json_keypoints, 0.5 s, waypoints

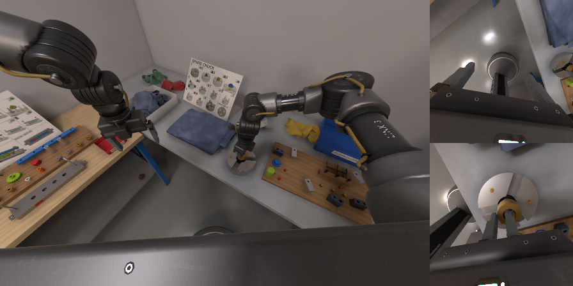R 496 -155 111, 0 0 -100, 79 -61 0, 17. L 431 240 321, 0 0 -100, 22 -98 0, 110. Base. Camera 125 -4 714, 60 -3 -80, -6 -100 0
{"right": {"points": [496.2, -155.1, 230.5, 481.1, -144.0, 110.5, 510.3, -166.7, 110.5]}, "left": {"points": [430.7, 240.3, 441.0, 444.8, 176.4, 321.2, 416.3, 303.2, 320.7]}, "base": [0.0, 0.0, 0.000]}

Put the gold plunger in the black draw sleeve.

{"right": {"points": [495.8, -155.5, 217.4, 487.5, -149.7, 97.4, 503.4, -162.1, 97.4]}, "left": {"points": [430.3, 240.0, 441.4, 444.5, 176.0, 321.6, 416.0, 302.9, 321.1]}, "base": [0.1, 0.0, 0.000]}
